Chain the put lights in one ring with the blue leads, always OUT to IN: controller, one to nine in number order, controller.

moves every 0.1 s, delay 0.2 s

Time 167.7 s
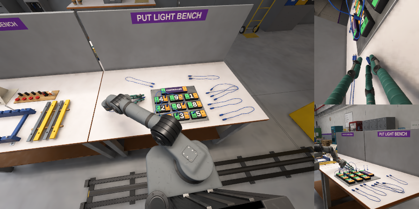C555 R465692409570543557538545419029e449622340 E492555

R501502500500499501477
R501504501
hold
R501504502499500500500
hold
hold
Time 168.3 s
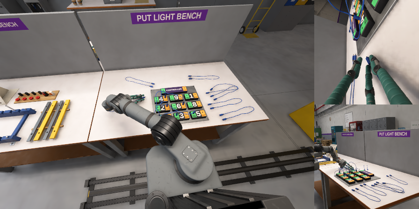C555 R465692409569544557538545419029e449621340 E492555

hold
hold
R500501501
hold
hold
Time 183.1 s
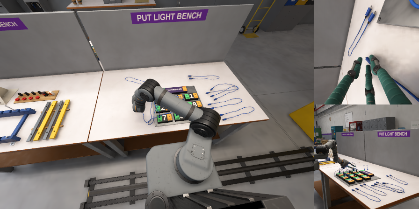C555 R454691419481552583590543494029e489599344 E492555

hold
R501503500500500500478
R501505500e504507499
Re504505498
R498503499
hold
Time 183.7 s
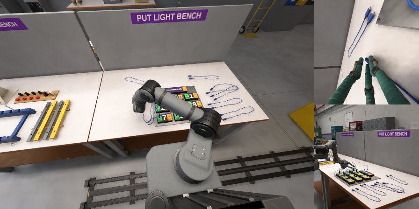C555 R455692419482552584590543494018e490601344 E492555

R497502499500499501500
hold
hold
R498498500499500500500
R499492499498500500500
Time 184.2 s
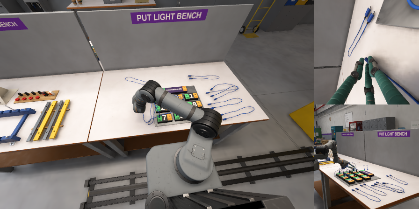C555 R455692419481551584590543494016e490601344 E492555

R504478498496502501500
R510465496492504503500
R514454494487507505500
R519449492484510505500
R525451489482511505500e518426500
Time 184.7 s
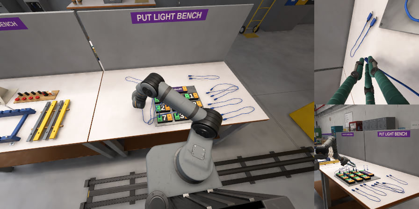C555 R458678417483560578587546484016e495583343 E492555

R529459486481511506500e517432500
R526476486485509505500e516455497
R523491488489507503500e511476497
R522497489491505502500e507483498
R520498490492505502500e505484497
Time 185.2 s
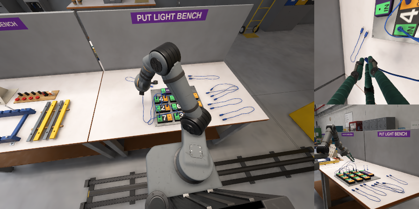C555 R472661411487579560578545457016e505554342 E492555

R519498490492505502500e502485496
R517499491493504502500e499489496
R513500493495503501500e498493495
R511501495496503501500e497496496
R511501495496503501500e496496495
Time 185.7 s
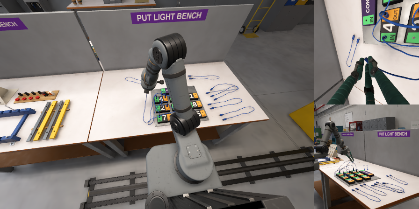C555 R481659406488586550573542446016e507548340 E492555

R511500496496503501500e494497494
R511500495496503501500e491499491
R511501495496503501500e492501491
R512501494496503501500e494502491
R514502493496503500500e498501494
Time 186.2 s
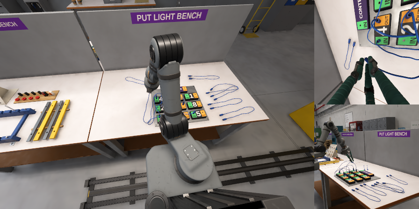C555 R486659403487589544569540440016e504546336 E492555

R514501494496503500500e503500497
R524501490492505502500
R541501481485509505500
R554499474480512507500
R559499472478512508500
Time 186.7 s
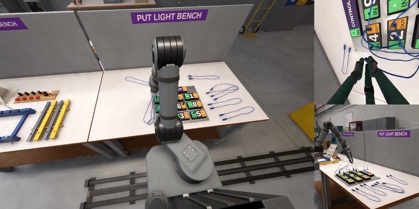C555 R498660397487594532561533428016e510546334 E492555

R558500472478512508500
R556501472478512507500
R557500472478512507500
R557500472478512507500
R556502472478512507500
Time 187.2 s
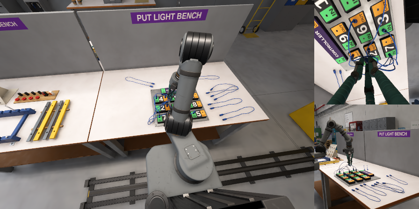C555 R526659383478597501542511410016e528546340 E492555

R552505474480511507500
R544512478483510506500
R534522482486508505500
R523524488490505503500
R513519494495503501500
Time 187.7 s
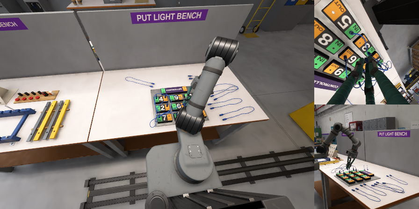C555 R554665369461588471522478405016e561559354 E492555

R505511497498501500500
R501505499
hold
hold
R500499500
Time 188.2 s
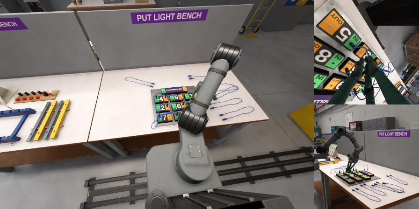C555 R558671367459585468520474406016e566564358 E492555

hold
hold
hold
R500506499
R501512497
R501516497
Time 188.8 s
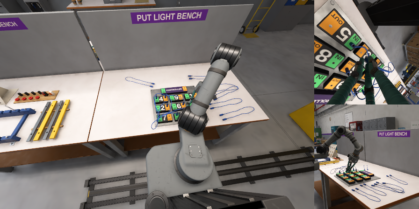C555 R558671367459585468520474406016e566564358 E492555

R501517497
R500513499
R500507500
R500503500
hold
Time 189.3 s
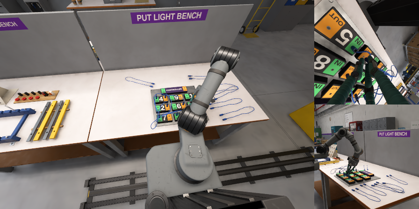C555 R559679366459585468520474406016e568568360 E492555

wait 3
R501501500
R501503499
R501505499
R500506500
R500507500
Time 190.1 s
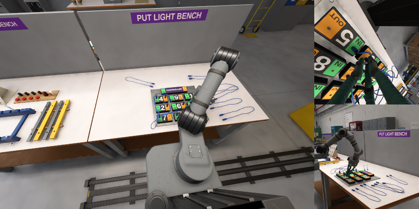C555 R559680365459585468520474406016e569569361 E492555

R500509500
R501509500
R501510499
hold
R501507499
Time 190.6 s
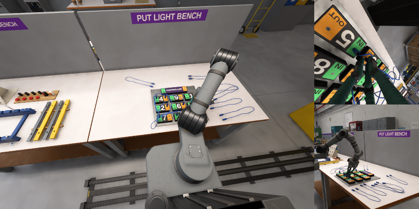C555 R559683366458585468520474406016e570572362 E492555

hold
hold
R500504499500500498512
R500501500
R500498499
R500497500
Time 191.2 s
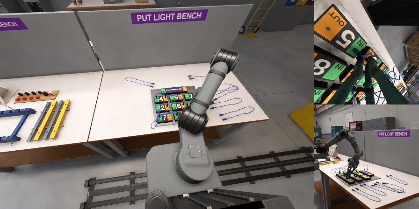C555 R559683365459585467519473406021e570572362 E492555

R501495501
R503491503
R505481506501500499500
R506471509501500497500
R503462514503501492500
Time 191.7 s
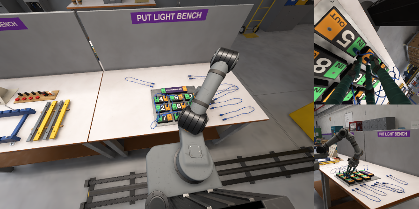C555 R560680366460586468519473406029e569568360 E492555

R499460520504501486500
R494467529506502481500
R491478538507502478500e450485493
R490489546508503475500
R490498551510503474500
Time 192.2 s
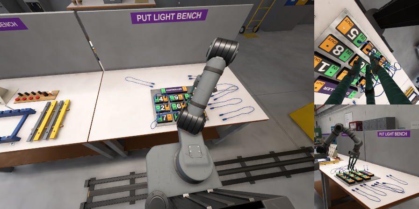C555 R560661378481595477511478403029e550555353 E492555

R490501554512503474500
R491501554513503473500
R490501555513503473500
R489501555514503474500
R490501555516502474500
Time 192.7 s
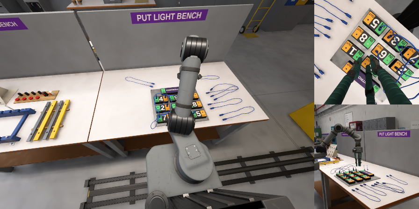C555 R554659405527596495498496400029e525560359 E492555

R490501555516501475500
R489499553516501475500
R490495551516501476500
R492484544515500479500
R494472535514500482500
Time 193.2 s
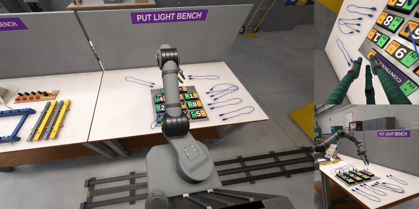C555 R549659434567573516497524403029e505581371 E492555

R495464527512500485500
R496462522509499487500
R498471515506499491500
R499482509504500494500
R501492504
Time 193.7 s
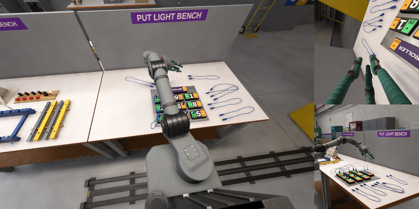C555 R545642450584547529507543410029e498593373 E492555

hold
R501500500
hold
hold
hold
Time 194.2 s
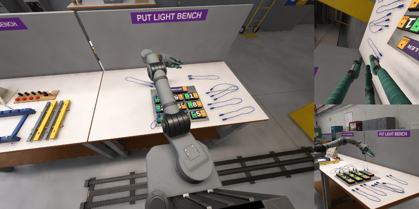C555 R545639451585543530508545411029e497595374 E492555

B500503500
B500510500
B500521500
B500533500
B501543500
B501552500
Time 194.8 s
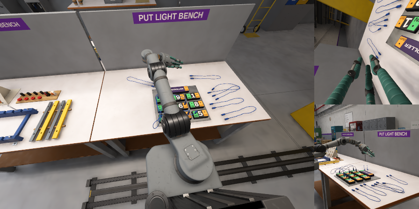C555 R545639451585543530508545411029e497595374 E492555

B500558500
B500563500
B501565500
B501566499
B501565499
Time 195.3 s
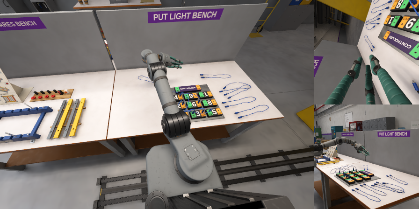C555 R545639452585543530508545411029e497595374 E492555

B501562500
B500556500
B500549500
B501541500
B501531500
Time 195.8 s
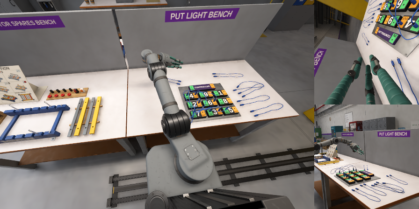C555 R545639451585543530508545411029e498595374 E492555

B500520500
B500509500
hold
hold
hold
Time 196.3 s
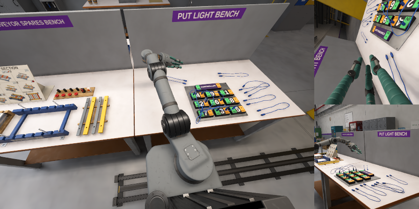C555 R545639451585543530508545411029e497595374 E492555

hold
hold
hold
hold
R500501500
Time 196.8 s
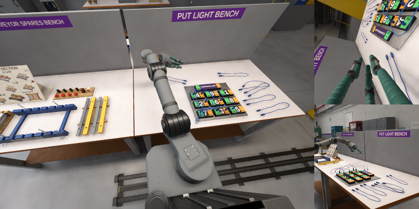C555 R545639451585543530508545411029e497595374 E492555

R500507500e500507500
R500516500e500515500
R500523500e500521500
R500526500e500524500
R500524500e500524500
R500522500e500523500
